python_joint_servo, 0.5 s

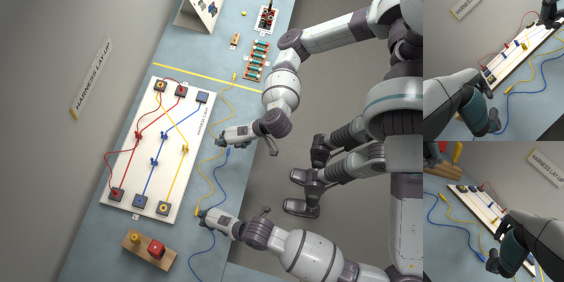R joints 54 8 -80 112 -1 -98 66, 496 221 86, 16 -6 -99, 96 25 14, 13, tips 24 35 133, 26 82 135, 9 55 93. L joints -25 55 27 119 53 -45 -2, 475 546 88, 16 8 -98, -97 20 -14, 14, tips 24 -34 133, 26 -82 135, 9 -55 93. Torso joints 545. Base. Camera 453 852 1495, 8 -41 -91, -96 -27 4
right.servo_j([0.938, 0.145, -1.388, 1.962, -0.018, -1.706, 1.144])
right.gripper.move(0.013)
right.move_thumb(0.024, 0.035, 0.133)
right.move_index(0.026, 0.082, 0.135)
right.move_middle(0.009, 0.055, 0.093)
left.servo_j([-0.438, 0.961, 0.469, 2.068, 0.933, -0.783, -0.027])
left.gripper.move(0.014)
left.move_thumb(0.024, -0.034, 0.133)
left.move_index(0.026, -0.082, 0.135)
left.move_middle(0.009, -0.055, 0.093)
torso.move(0.545)
base.move(0.000, 0.000, 0.000)

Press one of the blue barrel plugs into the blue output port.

right.servo_j([0.938, 0.142, -1.401, 1.929, -0.022, -1.676, 1.156])
left.servo_j([-0.437, 0.962, 0.470, 2.069, 0.934, -0.785, -0.025])
left.move_thumb(0.024, -0.034, 0.134)
